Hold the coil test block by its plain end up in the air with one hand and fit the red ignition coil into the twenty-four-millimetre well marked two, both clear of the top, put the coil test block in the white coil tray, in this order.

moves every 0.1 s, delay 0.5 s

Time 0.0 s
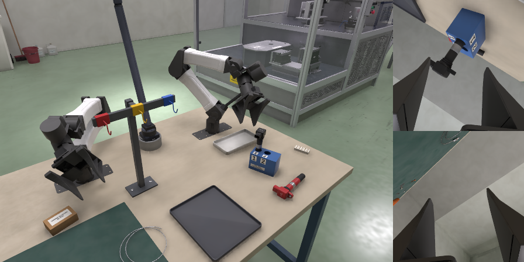C531 R425634392561524424576453546075 L552632479517559421580538546075

hold
L503494496503498503500
L509485490507496508500
L516476480512493512500
L522472471516491513500
L524479463520489513500
L524488458523489510500
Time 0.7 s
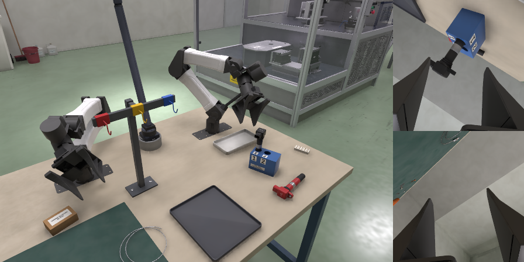C531 R425634392561524424576453546075 L552631478516561422579539547075

L521504457527490507500
L520518459529493504500
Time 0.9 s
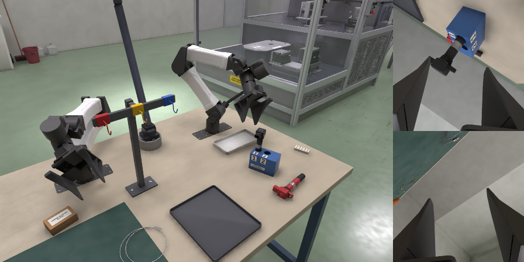C531 R425634392561524424576453546075 L555627475514567427574541553075

L515530468530497501500
L512535474529500499500
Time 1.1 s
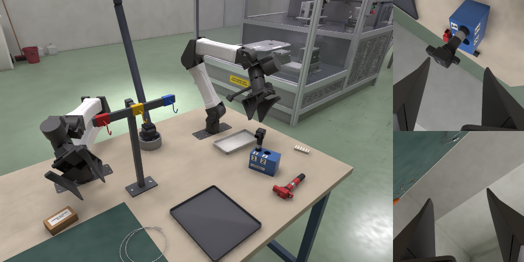C531 R425634393561524424576453546075 L560622468513577437567540563075

L509535480523501498500
L508533484515501497500
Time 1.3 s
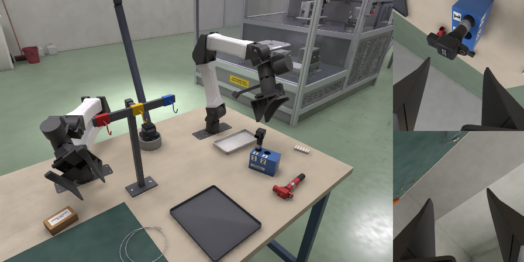C531 R425634393561524424576453546075 L565621459512587452560532573075

L505525489509501498500
hold
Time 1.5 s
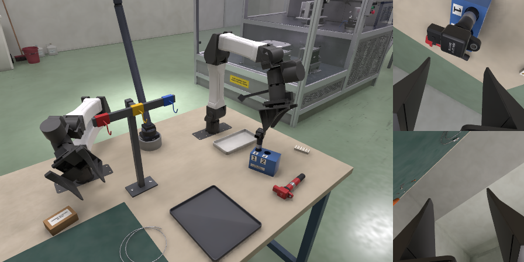C531 R425634392561524424576453546075 L568626453512595470558518580075

L502505496501500499500
hold
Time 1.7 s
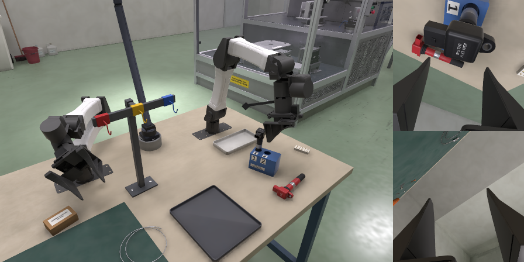C531 R425634393561524424576453546075 L570633449514598486559504581075

hold
L500509497500499501500
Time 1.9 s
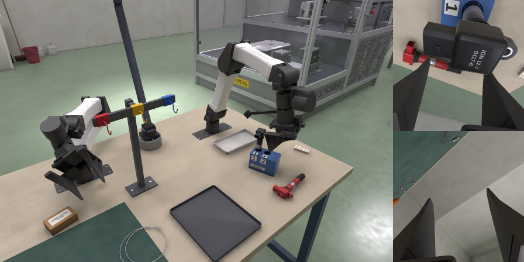C531 R424634392561524424576453546075 L571638447515599492559497580075

L500522498501498502500
L500532498501499502500
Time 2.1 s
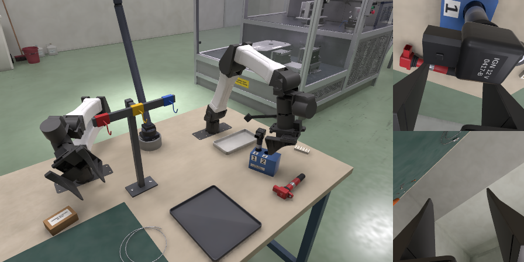C531 R425634393561524424576453546075 L571639447515599493560496580075

L501535499
L502530499501501502500
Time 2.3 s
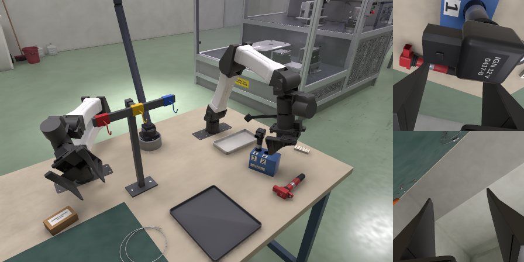C531 R425634392561524424576453546075 L571639447515599493560496580075

L503525499
L502519500
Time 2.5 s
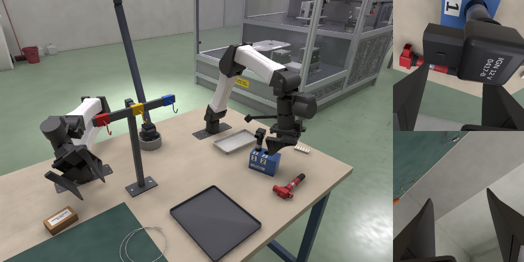C531 R425634392561524424576453546075 L572642446515599493559497581075

hold
L500507502
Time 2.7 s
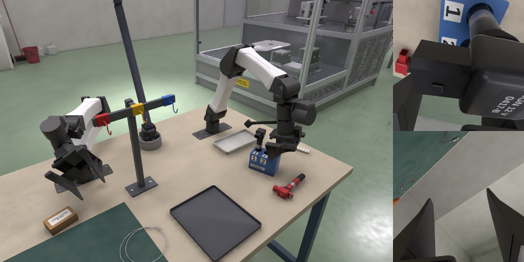C531 R425634392561524424576453546075 L572648446514599493559497581075

hold
L500506502501500501460
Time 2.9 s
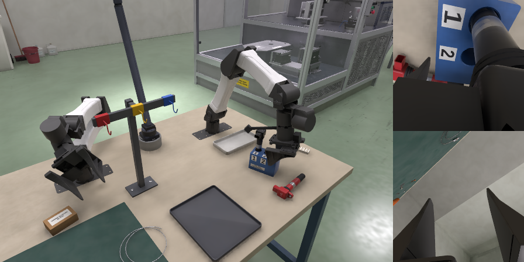C531 R425634392561524424576453546075 L572652445514599493559497580075

L500506502501500501460
L500505501501500501460
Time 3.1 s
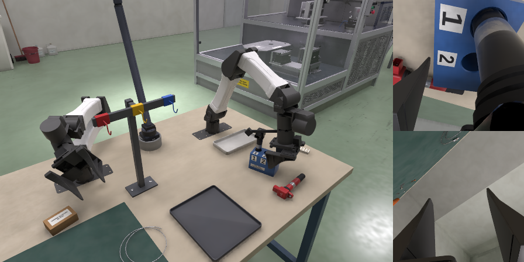C531 R425634392561524424576453546075 L572653445514599493559497581075

L500505501500500501490
L500505501500500501490
L500505501500500501490
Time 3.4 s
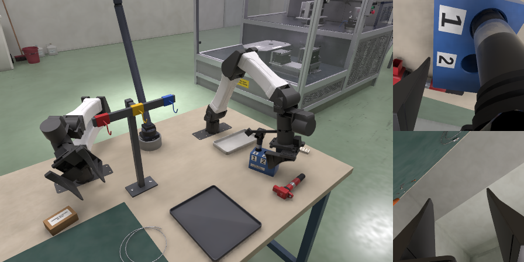C531 R425634392561524424576453546075 L573653445514599493559497581075

hold
L499504501
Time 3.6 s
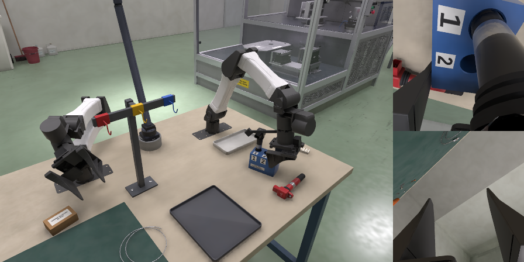C531 R425634392561524424576453546075 L573654445514599494559497581060

L499501501
L499486501499500501500
L499463500498500500500
L498442501497497499500
L498429501496492498500
L493438504496483499500
L486458507497473501500
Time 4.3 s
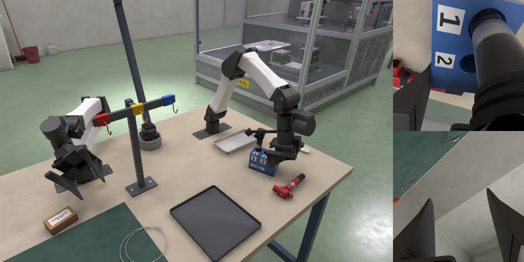C531 R425634393561524424576453546075 L572653446514599494559497581060

L482476509497466502500
L484484508497464502500
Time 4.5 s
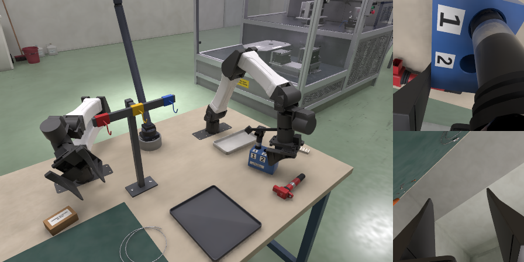C531 R425634392561524424576453546075 L572647446513599496558496581060

L486487507497463501500
L489489506497463500500
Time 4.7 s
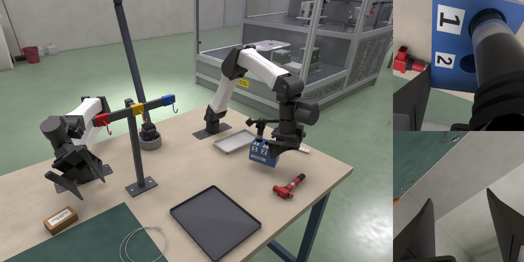C531 R425634392561524424576453546075 L572639446513599497551496586060

L491489505497464499500
L492489504496464499500
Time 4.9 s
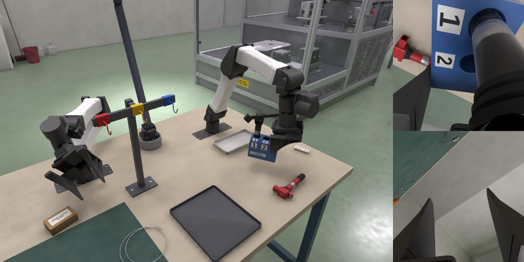C531 R425634392561524424576453546075 L569637447513599500530496595060

L495489503495465498500
L497489501494467497500
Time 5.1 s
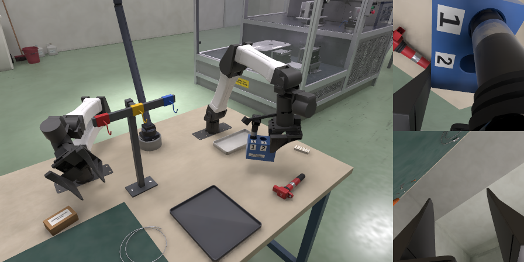C531 R425634392561524424576453546075 L567638448512599503506496600060

L499492499494471497500
L501497497493476497500
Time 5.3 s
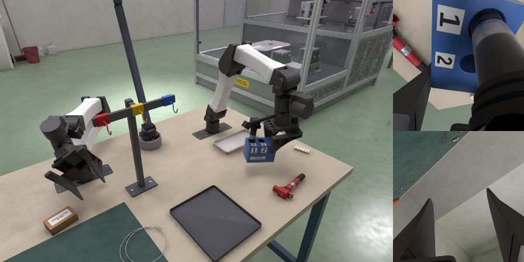C531 R425634393561524424576453546075 L566639449512599508482495598060

L501505496493485497500
L501512494494492499500
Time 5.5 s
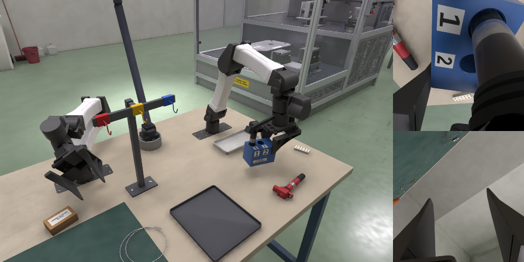C531 R425634393561524424576453546075 L566640450512599511459495591060

L500511493
L500505491494499500500
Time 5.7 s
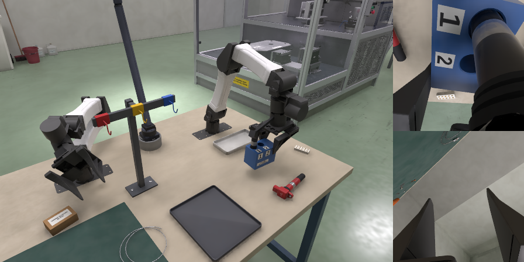C531 R425634392561524424576453546075 L566642451512598514442496581060

L500501491
L501500491
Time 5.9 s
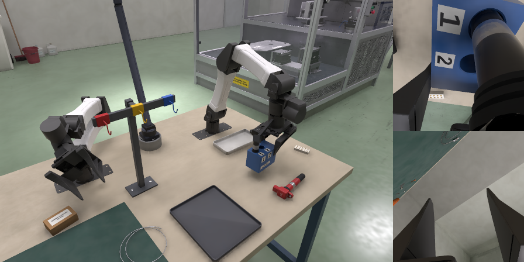C531 R425634392561524424576453546075 L567646452512598516433497574060

L500500492495499501500
L500500494496499501500
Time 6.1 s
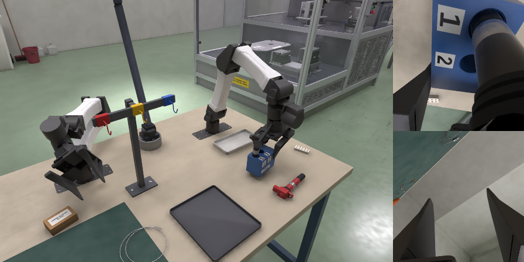C531 R425634393561524424576453546075 L567651452512598516432496573060

L500501496498499500500
L500503497499500500500
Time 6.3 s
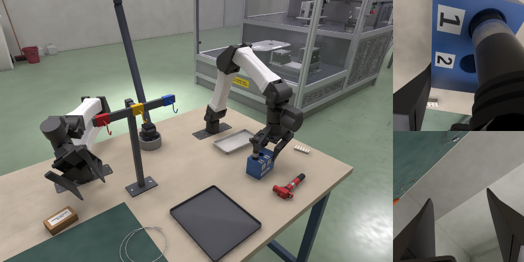C531 R425634392561524424576453546075 L567653452512598516432497573060

L501505500500499500500
L501507501501499500500
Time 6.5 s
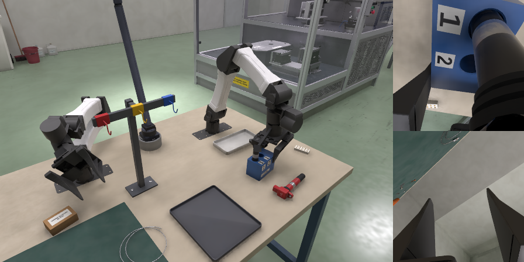C531 R425634392561524424576453546075 L567653452512598515431497573060

L500508501
L501508502
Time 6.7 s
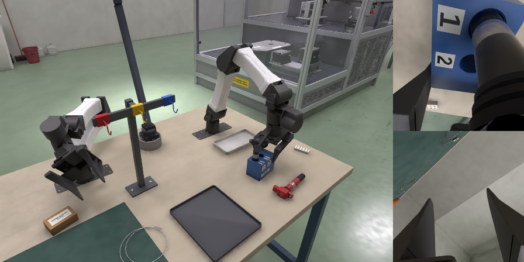C531 R425634392561524424576453546075 L567654452512598516431497573060

hold
hold
L500508502502499500515
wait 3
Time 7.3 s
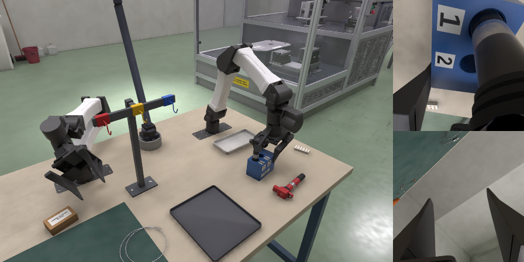C531 R425634393561524424576453546075 L567654452512598515431497573060

hold
hold
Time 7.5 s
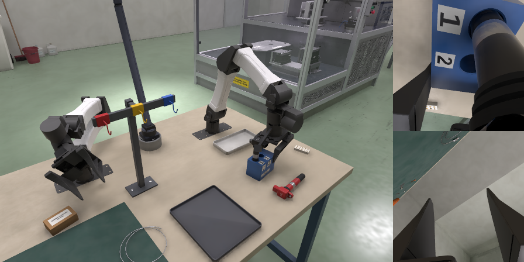C531 R425634392561524424576453546075 L567654452512598515432497573062

L500503501
L499485498500500499500
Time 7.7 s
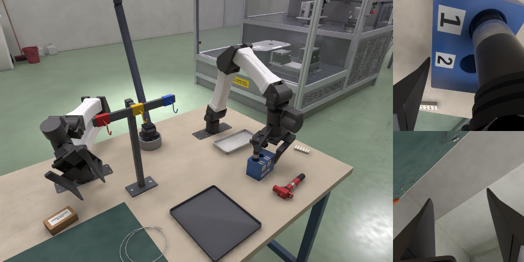C531 R425634392561524424576453546075 L567654452512598515431497573075

L500467491498500499500
L510464477493501501500
L521472462488501504500
L532489449483501506500
L537503444481501508500
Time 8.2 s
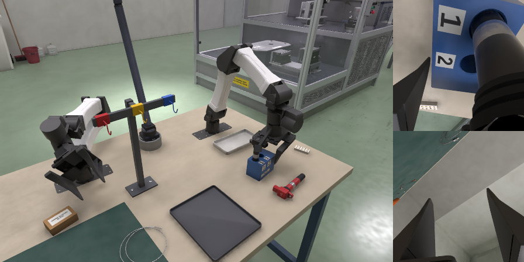C531 R425634392561524424576453546075 L566653452511598516431496572075

L532518451484502511500
L522529461488503512500
